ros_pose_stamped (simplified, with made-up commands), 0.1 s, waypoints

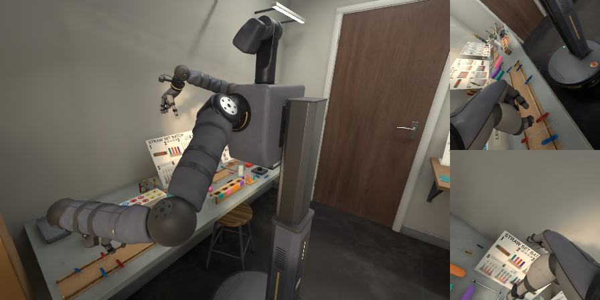R 586 38 439, 0 0 -100, 100 0 0, 96, tips 15 -12 123, 21 106 124, 4 106 125, -13 107 122, -28 104 102. L 256 501 94, 17 -1 -99, 0 100 -1, 6, tips 15 -32 125, 16 -63 126, 7 -44 74, -9 -40 66, -21 -39 59. Base. Camera -343 685 603, 61 -73 -32, -76 -65 1
right_pose: {position: {x: 0.5861, y: 0.0376, z: 0.4386}, orientation: {x: 0.707, y: 0.707, z: 0.000, w: 0.000}}
right_gripper: {position: 0.0960}
right_thumb: {thumb_x: 0.0149, thumb_y: -0.0120, thumb_z: 0.1231}
right_index: {index_x: 0.0211, index_y: 0.1056, index_z: 0.1242}
right_middle: {middle_x: 0.0039, middle_y: 0.1063, middle_z: 0.1253}
right_ring: {ring_x: -0.0126, ring_y: 0.1067, ring_z: 0.1216}
right_little: {little_x: -0.0282, little_y: 0.1043, little_z: 0.1022}
left_pose: {position: {x: 0.2559, y: 0.5007, z: 0.0936}, orientation: {x: -0.002, y: 0.996, z: -0.003, w: 0.086}}
left_gripper: {position: 0.0063}
left_thumb: {thumb_x: 0.0155, thumb_y: -0.0318, thumb_z: 0.1247}
left_index: {index_x: 0.0157, index_y: -0.0625, index_z: 0.1260}
left_middle: {middle_x: 0.0066, middle_y: -0.0438, middle_z: 0.0742}
left_ring: {ring_x: -0.0095, ring_y: -0.0403, ring_z: 0.0657}
left_little: {little_x: -0.0212, little_y: -0.0389, little_z: 0.0594}
base: {forward: 0.0000, left: 0.0000, turn_left: 0.000}

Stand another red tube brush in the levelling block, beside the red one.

right_pose: {position: {x: 0.5864, y: 0.0378, z: 0.4388}, orientation: {x: 0.707, y: 0.707, z: 0.000, w: 0.000}}
left_pose: {position: {x: 0.2570, y: 0.5010, z: 0.0604}, orientation: {x: -0.003, y: 0.996, z: -0.003, w: 0.086}}
left_gripper: {position: 0.0062}
left_thumb: {thumb_x: 0.0154, thumb_y: -0.0325, thumb_z: 0.1247}
left_index: {index_x: 0.0156, index_y: -0.0621, index_z: 0.1260}
left_middle: {middle_x: 0.0065, middle_y: -0.0439, middle_z: 0.0738}
left_ring: {ring_x: -0.0095, ring_y: -0.0403, ring_z: 0.0652}
left_little: {little_x: -0.0210, little_y: -0.0390, little_z: 0.0594}
